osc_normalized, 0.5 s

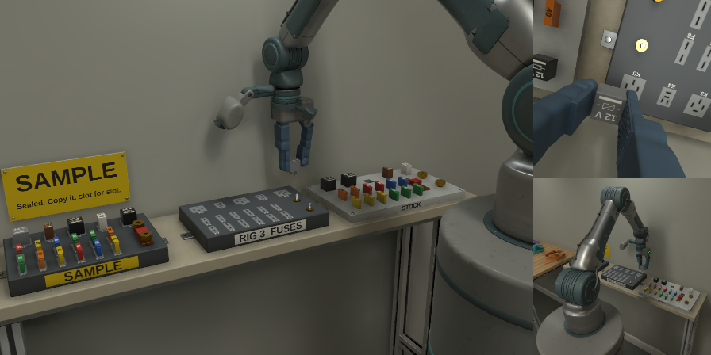R 644 -17 81, -1 -1 -100, 19 98 -1, 26. Base. Camera -322 745 489, 76 -56 -34, -59 -80 -2

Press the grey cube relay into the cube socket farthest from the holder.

[0.121, 0.739, 0.003, 0.000, 0.000, 0.000, 1.00, 0.000, 0.000, 0.000]
